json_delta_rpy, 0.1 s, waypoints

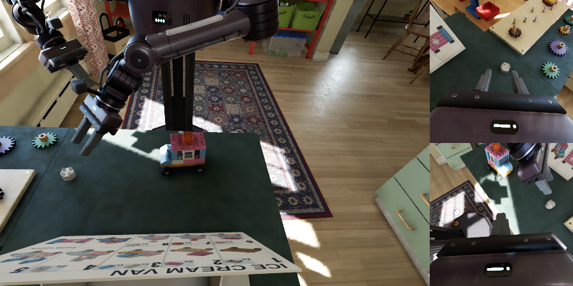R 331 -240 157, 35 61 -71, 87 -50 0, 0. L 530 -213 102, 46 -54 -70, -77 -64 -1, 45. Base. Camera 942 61 553, -69 12 -72, 6 99 10

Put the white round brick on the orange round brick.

{"right": {"position": {"x": 0.0, "y": 0.7, "z": 0.3}, "rotation": {"roll": -0.1, "pitch": 0.0, "yaw": 0.1}}, "left": {"position": {"x": 9.0, "y": -31.1, "z": -25.8}, "rotation": {"roll": -0.8, "pitch": -0.1, "yaw": 0.7}}, "base": {"forward": 0.1, "left": 0.5, "turn_left": 0.0}}
